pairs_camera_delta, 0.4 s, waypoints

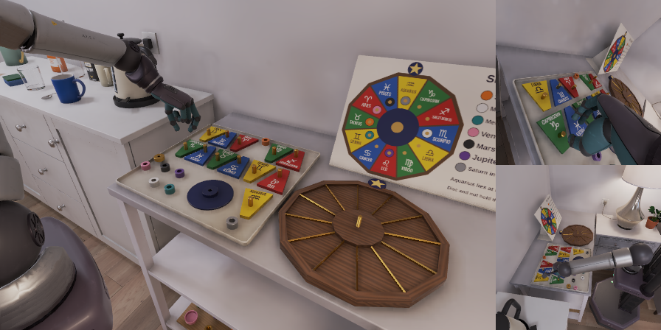R -189 -114 856, 3 84 55, 100 -1 -4, 25, tips 15 26 125, 24 67 126, 6 67 125, -10 40 66, -21 39 59. Base. Camera 462, -3 -84 -55

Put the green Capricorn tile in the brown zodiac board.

position x=+1 y=+25 z=+16 grip=-1 thumb thumb_x=+0 thumb_y=+0 thumb_z=+0 middle middle_x=+0 middle_y=+0 middle_z=+0 ring ring_x=+0 ring_y=+0 ring_z=+1 little little_x=+0 little_y=+0 little_z=+0 | base forward=+0 left=+0 turn_left=+0.0
